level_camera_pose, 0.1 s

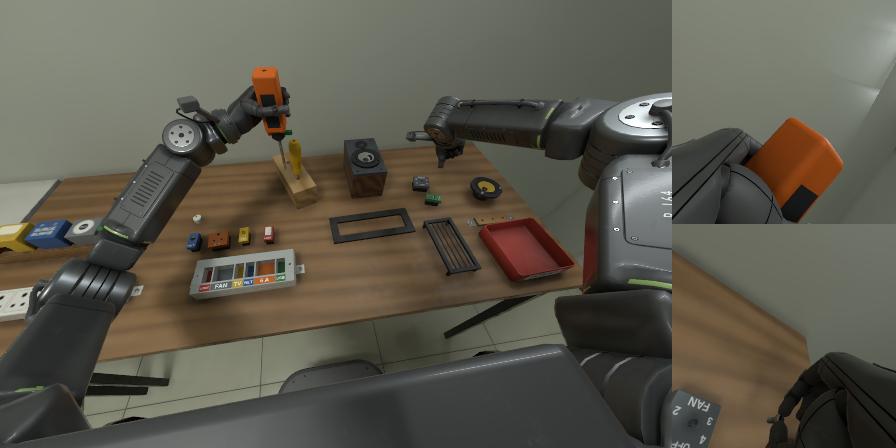R 320 429 543, 23 96 -15, 52 1 86, 1, tips 15 28 91, 15 46 92, 6 37 61, -8 33 55, -18 33 49. L -95 204 457, 100 -6 -5, -3 21 -98, 26, tips 20 -3 104, 17 -44 99, 4 -38 92, -9 -37 91, -24 -43 90. Base. Camera 522, 0 80 60, 100 0 0
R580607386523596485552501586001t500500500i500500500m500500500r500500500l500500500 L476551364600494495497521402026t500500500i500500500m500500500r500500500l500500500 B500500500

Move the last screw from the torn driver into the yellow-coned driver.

R597610385522596483560500580001t500501500m500500501 L476551364600494495497521402010t493493501i500515492m502510490r502511490l507509495
